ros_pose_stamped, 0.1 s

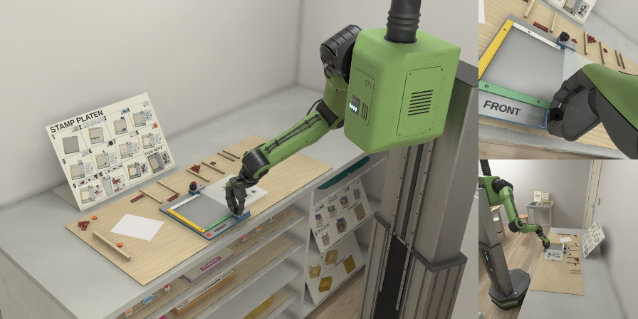R 243 -432 52, -3 11 -99, 16 -98 -12, 18, tips 15 30 124, 24 63 125, 6 64 125, -10 41 58. Base. Camera 803 946 1067, -33 -81 -49, -93 37 2
pose: {position: {x: 0.2433, y: -0.4318, z: 0.0518}, orientation: {x: -0.995, y: -0.082, z: 0.008, w: 0.058}}
gripper: {position: 0.0180}
thumb: {thumb_x: 0.0150, thumb_y: 0.0302, thumb_z: 0.1241}
index: {index_x: 0.0238, index_y: 0.0628, index_z: 0.1253}
middle: {middle_x: 0.0062, middle_y: 0.0637, middle_z: 0.1248}
ring: {ring_x: -0.0099, ring_y: 0.0410, ring_z: 0.0578}
base: {forward: 0.0000, left: 0.0000, turn_left: 0.000}

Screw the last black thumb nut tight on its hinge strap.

pose: {position: {x: 0.2426, y: -0.4310, z: 0.0516}, orientation: {x: -0.988, y: 0.142, z: 0.034, w: 0.041}}
gripper: {position: 0.0029}
thumb: {thumb_x: 0.0160, thumb_y: 0.0462, thumb_z: 0.1190}
index: {index_x: 0.0219, index_y: 0.0539, index_z: 0.1223}
middle: {middle_x: 0.0061, middle_y: 0.0568, middle_z: 0.1223}
ring: {ring_x: -0.0099, ring_y: 0.0415, ring_z: 0.0565}
